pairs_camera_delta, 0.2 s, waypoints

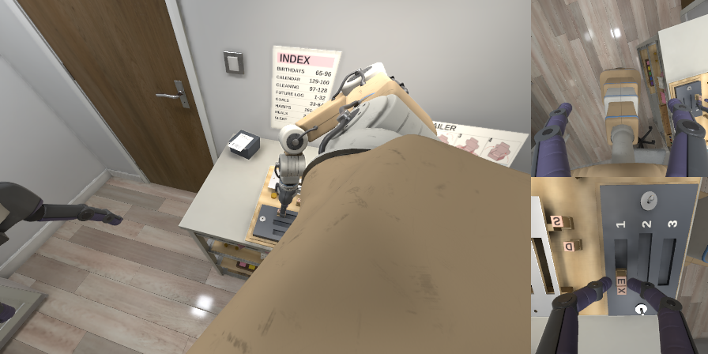R 71 118 712, 0 65 76, -31 73 -61, 20, tips 0 -19 146, 0 18 147. L -289 119 278, 0 64 77, 50 -66 56, 126, tips 0 75 146, 0 -74 147. Base. Head -60 50. Camera 698, 0 -64 -77

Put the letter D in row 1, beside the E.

R: position x=+29 y=-26 z=+16 rotation rx=-0.1 ry=+27.1 rz=+32.4 grip=+1 thumb thumb_x=+0 thumb_y=+0 thumb_z=+0 index index_x=+0 index_y=+0 index_z=+0 | L: position x=+0 y=+0 z=+0 rotation rx=+0.1 ry=+0.0 rz=+0.0 | base forward=+0 left=+0 turn_left=+0.0 | head pan=+0.1 tilt=+0.0
